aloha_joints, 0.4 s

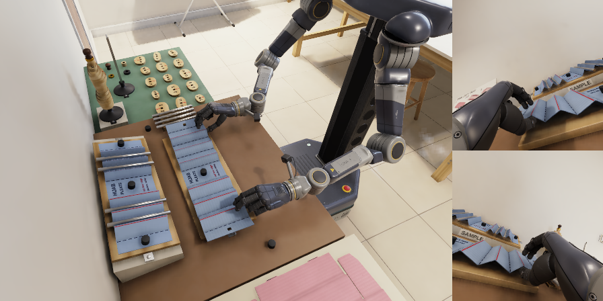R joints 12 36 -71 71 -59 -54 109, 657 -7 48, 80 11 -59, 59 -20 78, 23, tips 15 28 124, 24 66 125, 6 66 125, -10 40 66, -21 39 60. L joints 64 34 -63 70 -48 9 89, 669 361 53, 79 -15 -59, -61 -14 -78, 22, tips 15 -28 124, 24 -65 126, 7 -65 126, -10 -41 66, -21 -39 60. Torso joints 492. Base. Camera 881 756 790, -26 -62 -74, -92 39 -1
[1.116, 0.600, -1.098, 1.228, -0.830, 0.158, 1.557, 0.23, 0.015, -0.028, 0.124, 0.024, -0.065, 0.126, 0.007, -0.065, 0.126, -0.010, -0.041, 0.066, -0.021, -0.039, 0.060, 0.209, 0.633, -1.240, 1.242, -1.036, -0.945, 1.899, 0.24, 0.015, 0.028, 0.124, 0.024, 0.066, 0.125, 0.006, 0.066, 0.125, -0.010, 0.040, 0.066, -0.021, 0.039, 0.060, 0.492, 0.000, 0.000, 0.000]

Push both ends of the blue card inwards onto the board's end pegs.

[1.102, 0.602, -1.076, 1.208, -0.825, 0.173, 1.547, 0.06, 0.015, -0.035, 0.124, 0.024, -0.055, 0.126, 0.007, -0.055, 0.126, -0.010, -0.041, 0.065, -0.021, -0.039, 0.060, 0.218, 0.632, -1.241, 1.238, -1.040, -0.936, 1.904, 0.08, 0.015, 0.036, 0.124, 0.024, 0.058, 0.125, 0.006, 0.057, 0.125, -0.010, 0.040, 0.066, -0.021, 0.039, 0.060, 0.492, 0.000, 0.000, 0.000]
